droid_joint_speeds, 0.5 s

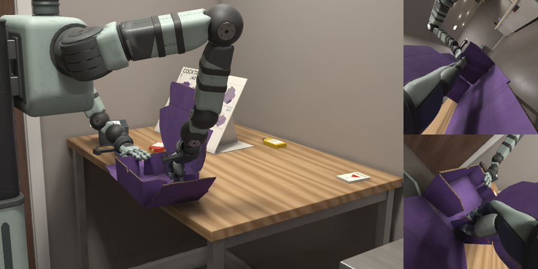R joints 109 27 7 123 -25 7 -112, 349 -126 813, 10 3 -99, 12 99 5, 2, tips 15 31 105, 20 47 105, 4 45 105, -10 44 102. L joints 70 50 41 88 -25 -45 -127, 349 143 767, -2 -57 -82, 3 82 -57, 26, tips 47 -87 62, 19 -122 79, 4 -129 86, -13 -123 80. Torso joints 760. Base. Camera -357 -1296 1307, 54 81 -25, 83 -55 1

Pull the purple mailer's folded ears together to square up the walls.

[0.62, 0.11, -0.16, 0.41, 0.16, -0.11, 0.10, 0.54, -0.004, -0.034, -0.001, -0.003, 0.034, -0.001, 0.000, 0.037, 0.001, 0.000, 0.040, 0.001, -0.01, 0.00, 0.00, -0.01, 0.00, 0.00, 0.00, 0.72, 0.000, 0.000, 0.000, 0.005, 0.004, 0.004, 0.000, 0.000, 0.000, -0.004, 0.003, 0.006, 0.001, 0.000, 0.000, 0.000]
